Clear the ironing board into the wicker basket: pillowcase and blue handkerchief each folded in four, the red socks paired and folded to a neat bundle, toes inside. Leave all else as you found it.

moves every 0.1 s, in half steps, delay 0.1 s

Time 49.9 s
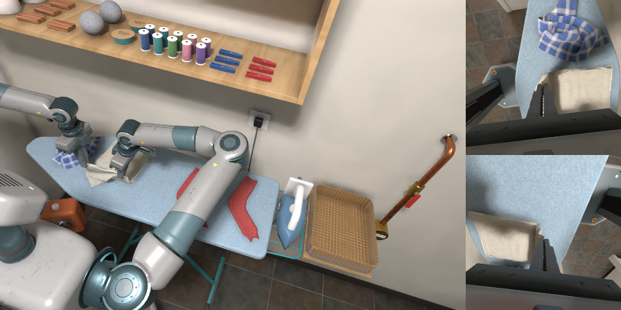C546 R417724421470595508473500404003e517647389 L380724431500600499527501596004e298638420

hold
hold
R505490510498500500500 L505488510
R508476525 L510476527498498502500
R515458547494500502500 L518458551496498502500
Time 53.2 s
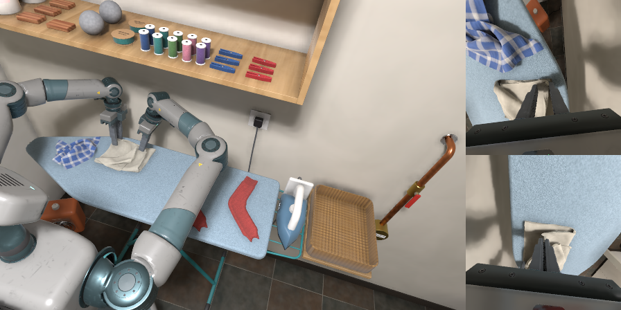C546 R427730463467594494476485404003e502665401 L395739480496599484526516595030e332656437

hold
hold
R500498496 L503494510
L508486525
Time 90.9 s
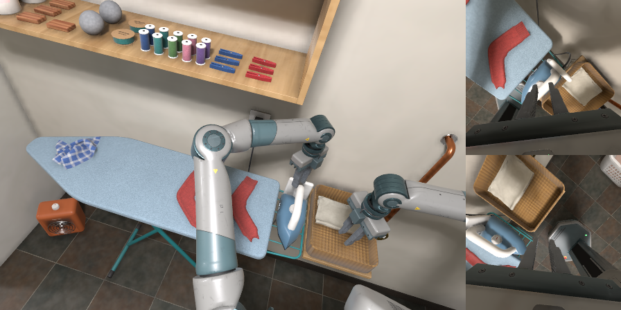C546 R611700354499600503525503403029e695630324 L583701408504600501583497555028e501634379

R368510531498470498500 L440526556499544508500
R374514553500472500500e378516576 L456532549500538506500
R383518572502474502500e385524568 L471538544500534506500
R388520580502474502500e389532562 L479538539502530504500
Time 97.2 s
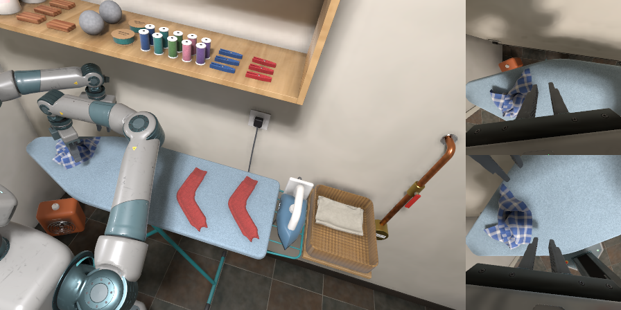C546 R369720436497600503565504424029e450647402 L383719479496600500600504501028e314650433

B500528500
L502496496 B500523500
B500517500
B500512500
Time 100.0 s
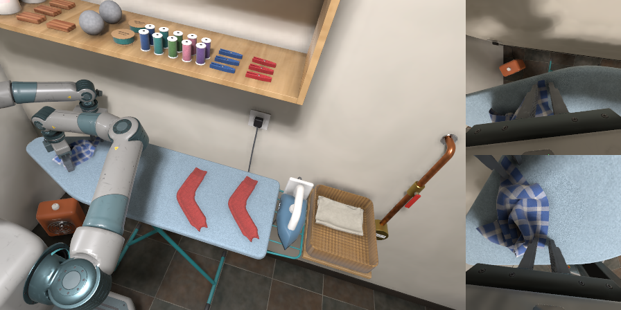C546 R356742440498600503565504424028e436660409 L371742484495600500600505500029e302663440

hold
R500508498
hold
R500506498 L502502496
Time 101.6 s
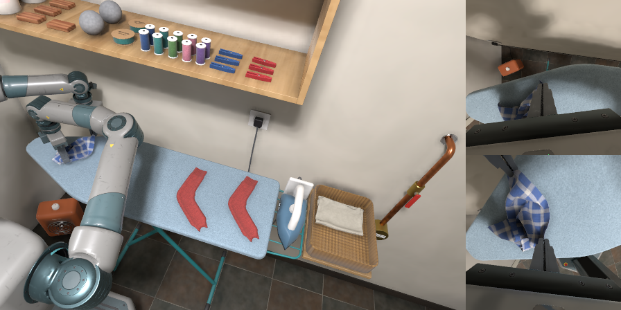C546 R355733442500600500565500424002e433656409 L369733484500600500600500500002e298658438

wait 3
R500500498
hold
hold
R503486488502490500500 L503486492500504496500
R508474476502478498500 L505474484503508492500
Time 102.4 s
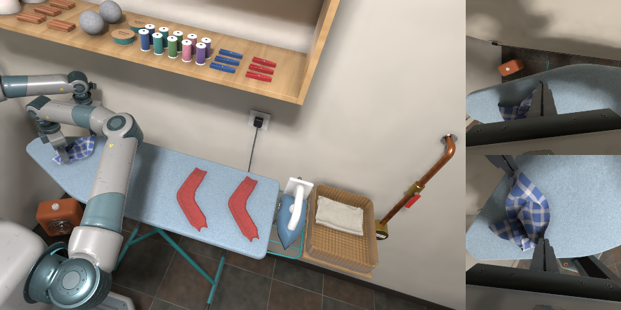C546 R355733442500600500565500424002e433656409 L369733484500600500600500500002e298658438

R511460465504466498500 L508460478503514488500
R511454455506460498500 L508452472503518486500
R511448451506456498500 L510448473501522486500
R513446451506454498500 L512446471501522484500
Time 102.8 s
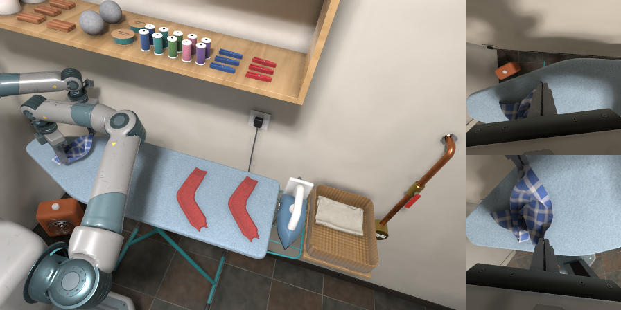C546 R356727437500600504578502437002e436652408 L370727481506600501599494492002e293657437

R515444451506454498500e527462486 L512444471501522484500
R513438451506454498500 L514438471501520480500
R515426453508458499500 L514426473500520474500e461488485
R517412457506466498500 L518412477498516468500
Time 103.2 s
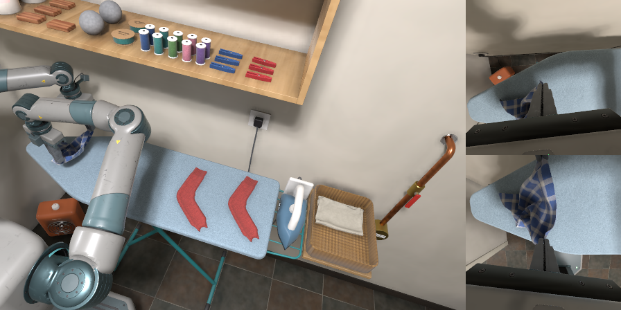C546 R358718429500600508592503460002e441645405 L372718477516599501597484479002e287655435

R520400467506476498500 L519400483497512460500
R522392477 L523392488495506456500
R521388483502494500500 L523388492495504454500
R521388487502498500500 L523386494493502451500
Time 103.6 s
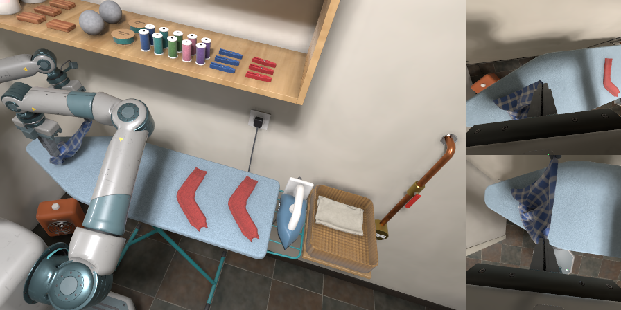C546 R361702424499599511596504473002e445636401 L375702474538593498589463474002e279653432

R523388488504500500500 L525386494493500451500
R521390487e512446467 L522390496493500453500e469512490
R519406487 L520404495495500460500
R515426489502500500500 L516426495496500468500
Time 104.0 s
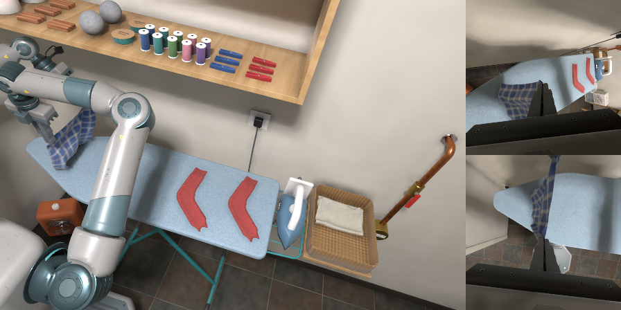C546 R364685423498599512596505473002e448627396 L378685474559581495578442475002e273655430

R509456493 L510454497497500480500
hold
R502492498
R504498496 L504498496
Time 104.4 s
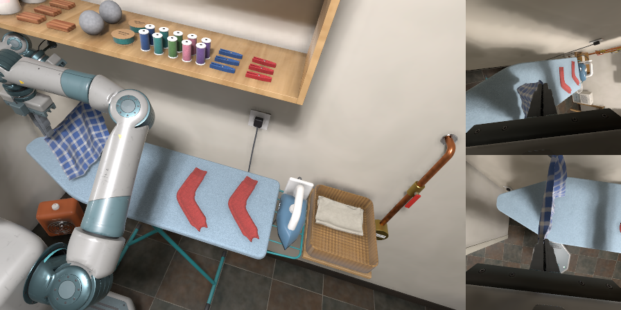C546 R366676422498599513596505473002e449622393 L380676474570571493568431476002e270656429

R515508491 L517508491502500506500
R531522488500500502500 L533520486503500514500
R553538482500500504500 L555538482502502526500
R574552479500498506500 L574552479502500534500
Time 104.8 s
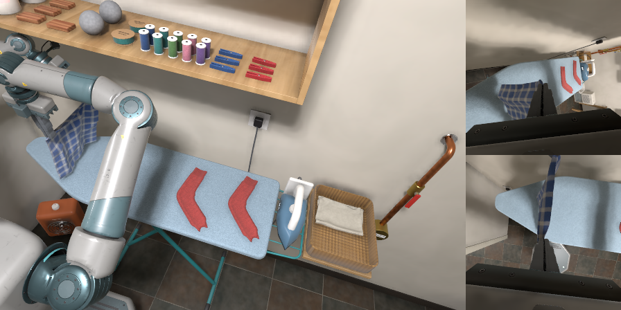C546 R367677421498599513596505473002e451623393 L382677473568573494570433476002e272656429

R584562474498498506500 L584562476503500538500e606460528
R586566472498500506500 L586564474503500540500
R584568472498500506500e597548487 L582566472505500540500
R582568472498500504500 L580568472505500538500
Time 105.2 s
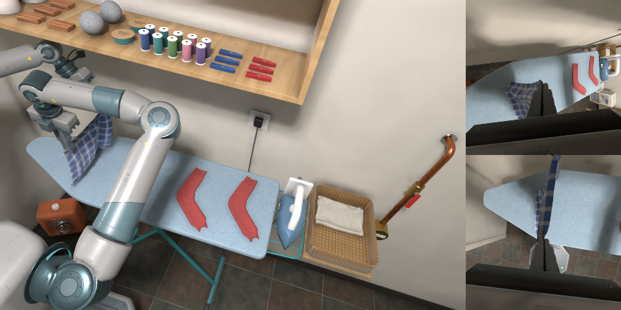C546 R380687418495599513596508474002e466629393 L395687470552585494582449475002e288650434

R580566474496500504500 L578564473505500536500
R576562475496500504500 L574562477504500532500
R570560479498500504500 L570558479504500530500
R564556478498498504500 L564558478504500528500
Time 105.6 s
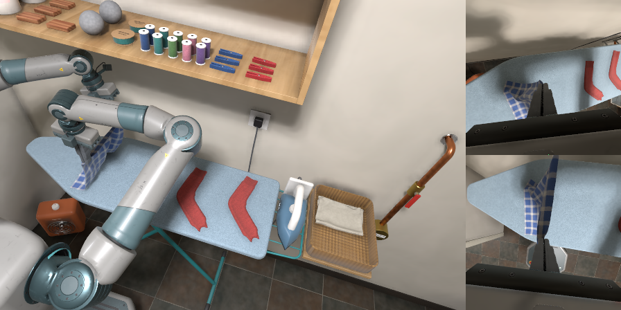C546 R395700414492599511596511473002e481637390 L410699466530595496592470474002e308646436

R566558479498498504500 L566560479506500528500
R568564477498498504500e576556467 L568564477506500530500e633504487
R570566477498500504500 L570564477506500530500
R568564477498500504500 L568562479506500528500
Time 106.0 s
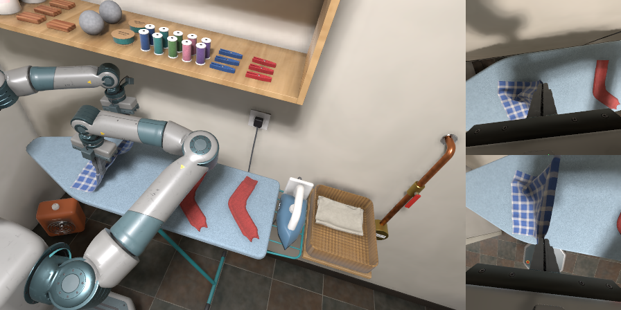C546 R406710411489599510596513474002e494646385 L421710462513599498595487473002e328646436

R564562478 L564560480506500525500
R558562480496500502500 L557562482506500523500
R555562482 L555562482506500523500
R553560482 L553562482507500521500
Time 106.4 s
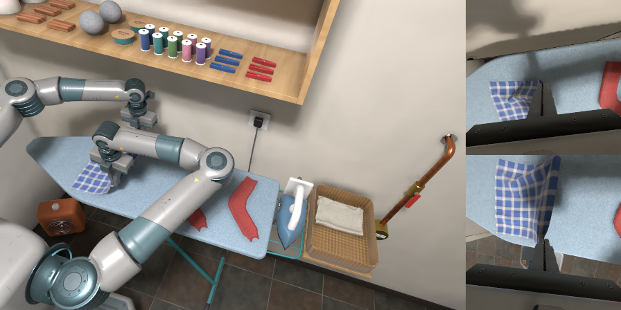C546 R417721407488599508595514474002e505655379 L432721459498600500596502473002e349649433

R549554483e545540463 L549552483507500519500
R539544485 L539544485507500515500
R523526490 L523526492
R508512495 L508512495504500504500
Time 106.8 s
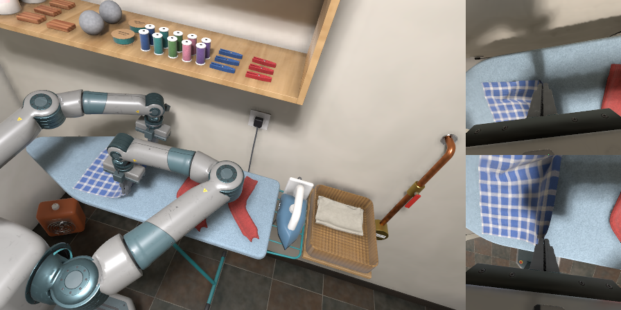C546 R426730405487599508595514473002e513662373 L440730457488599503595513473002e366655427

hold
hold
hold
L498498498
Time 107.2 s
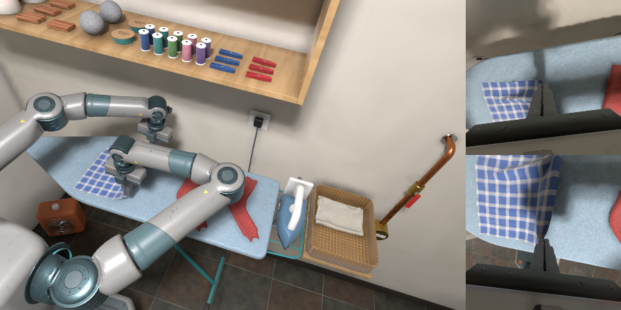C546 R426731405488599508595514473002e514664372 L441731457486599504595514473002e369656426

hold
hold
R494498500 L494498502
L492498501
hold
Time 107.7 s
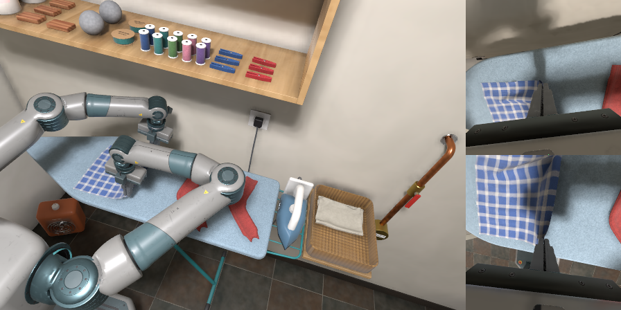C546 R426731405488599508595514473002e514664372 L441731457486599504595514473002e369656426

R496498498
hold
hold
hold
R484490501498500498500 L484490501498500496500
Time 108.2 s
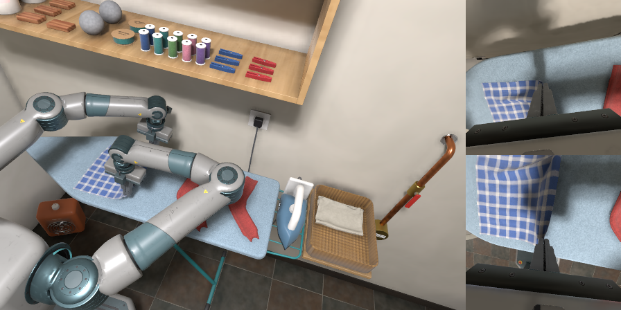C546 R426731405488599508595514473002e514664372 L440731457486599504595514473002e369656426

R470478506496500494500 L470478506497500492500
R445462510493500485500 L445462514495500486500
R427448517491498479500 L426450519493500479500
R413442518490498477500 L412442524494500475500
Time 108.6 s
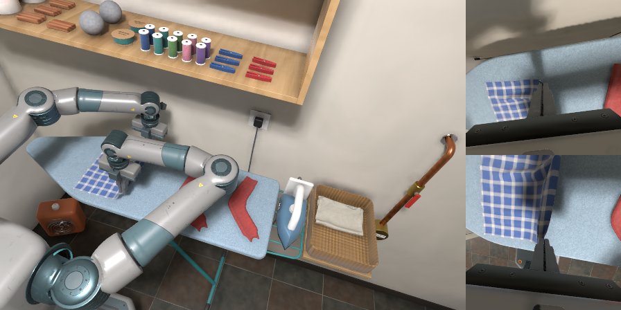C546 R421727406492600505596509473002e509661377 L435728458491600503596509473002e362654429

R404444519490500475500e362432584 L404442525492500473500e355474538
R400460519490500475500e350440580 L400456525492500475500
R398476521490500475500 L400474525492500475500
R400502521492500477500 L400500525492500475500
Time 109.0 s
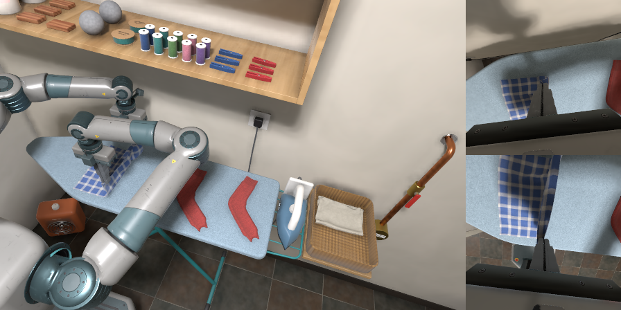C546 R405719410507600499596493473002e487649391 L420719463506600499596494473002e338649436

R404524523493500479500 L404522525494500477500
R410542522493500481500 L410542526493500479500
R416552520495500484500 L418550524495500484500
R431554515497500488500 L430554519497500488500
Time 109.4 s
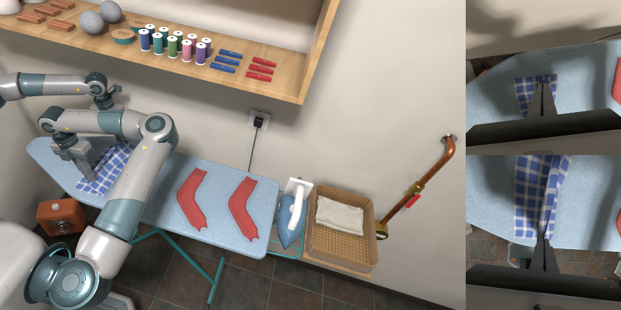C546 R389723414519598495594480474002e462647402 L404723467519598495594481473002e314653439

R445554512499500492500 L445550514499500490500
R459552507498500496500 L459550509498500494500
R472554506 L469550508e470536502
R478552504 L477550506500500498500e484528503
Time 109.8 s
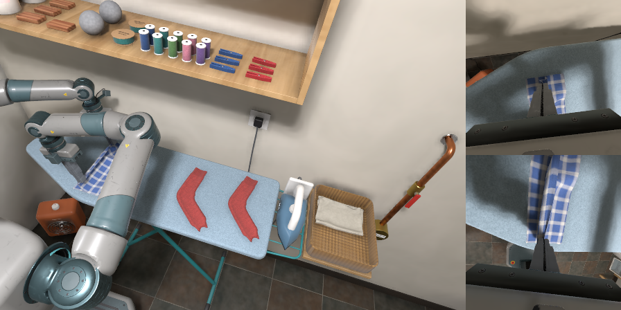C546 R380732416525597493593474474002e447652407 L394732469524597493593475474002e301660439

R484546503500500500528 L484546505500500498528
R490532499 L490532501
L496516498500500500500
R500504498 L500502498
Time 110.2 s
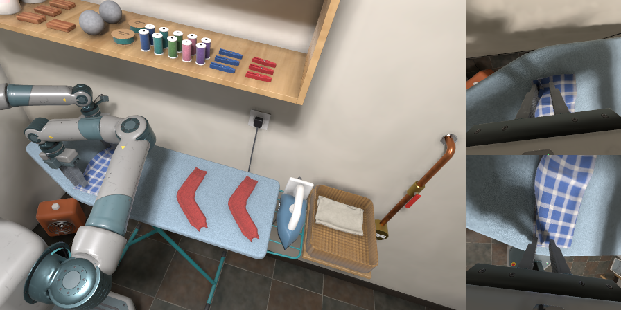C546 R377739417525597493593474474030e442657408 L391739471525597493593474474030e298664440

hold
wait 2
L500498498
hold
hold
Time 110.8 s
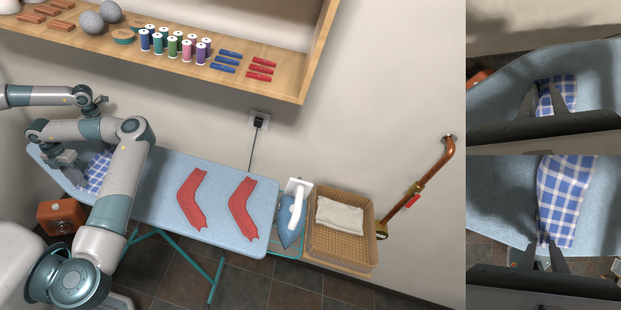C546 R377739417525597493593474474030e442658409 L391739471525597493593474474030e298665440

hold
hold
R504498496 L504498496
hold
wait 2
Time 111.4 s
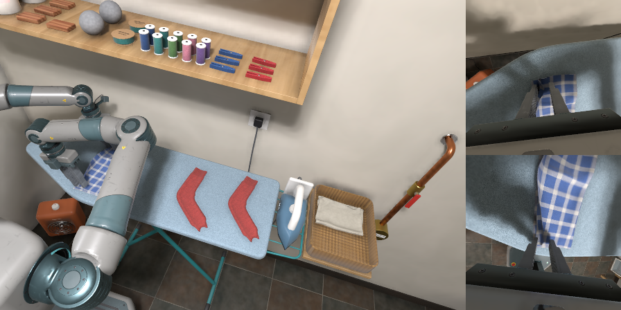C546 R377739417525597493593474474030e443658409 L392739470525597493593474474030e298665440

hold
R486496503e484496501 L486494501
R469492508 L470490506
R455478511502500504500 L455476511502500504500
R451464511503500508500 L451462511503500508500
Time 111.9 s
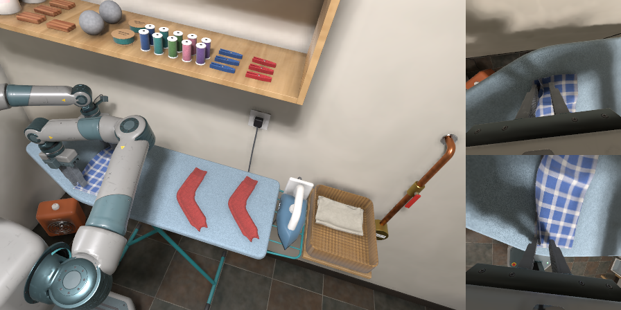C546 R375739418525597493593474474030e441657409 L390739471525597493593474474030e296665439

R465440508507504517500 L459438507505500516500
R482424503508510525500 L466422502506498525500
R502428496510526523500 L462422495506494525500
R515448491511544519500 L451438490505490520500
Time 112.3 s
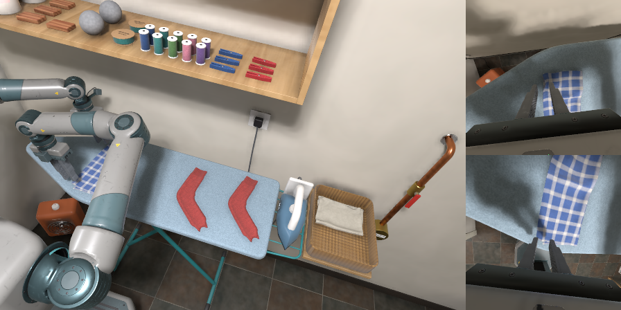C546 R369732419520598495594480472030e440653408 L383732473520598495594480474030e294659438

R521472487509558513500 L435460487503486514500e471464484
R523488486508566507500 L423474489501484510500
R527496486506570504500e543480485 L421480486500484506500
R531498484506572504500 L423482485500484506500
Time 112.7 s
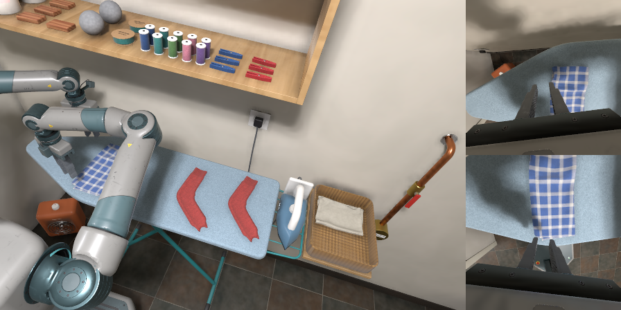C546 R371724418507600498583493445030e449649405 L373722471508600499598492480030e290651435

R531498484506574504500 L423482485500484506500
R531500482506574504500 L425482485500484506500
R531500484506574504500 L423482485500484504500
R531500484506572504500 L423482485500484504500e444492474
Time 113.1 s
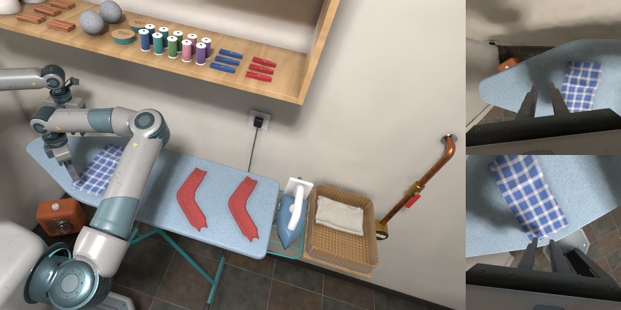C546 R376724416504600499553497415030e456645403 L359720469505600499599495489030e280650431

R531500484506572504500 L423484485500484506500
R531498484506572504500 L425482485502484506500
R529498484506572504500e527472480 L425484485502484506500
R529498484506570502500e523472480 L427484487500484506500
